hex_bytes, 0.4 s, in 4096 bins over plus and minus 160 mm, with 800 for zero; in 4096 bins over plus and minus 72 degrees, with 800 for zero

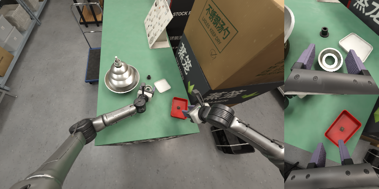R 245 555 167, -28 88 38, 81 0 59, 33. L 43 676 376, 32 32 89, 94 0 -34, 76. Base. Camera 716, 0 90 43, 100 0 0

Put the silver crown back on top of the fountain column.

800800800800800800A4C7F0800815800800800316800800800
